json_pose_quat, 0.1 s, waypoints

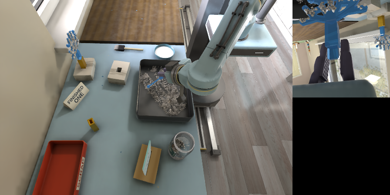R 479 -439 145, -58 -52 -63, 67 -74 -1, 18. Base. Camera 865 -497 614, -51 0 -86, -2 100 1
{"arm": {"position": [0.479, -0.439, 0.145], "rotation": [0.151, 0.842, 0.328, -0.402], "gripper": 0.018}, "base": [0.000, 0.000, 0.000]}

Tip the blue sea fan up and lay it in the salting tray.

{"arm": {"position": [0.505, -0.431, 0.143], "rotation": [0.181, 0.802, 0.321, -0.470], "gripper": 0.017}}
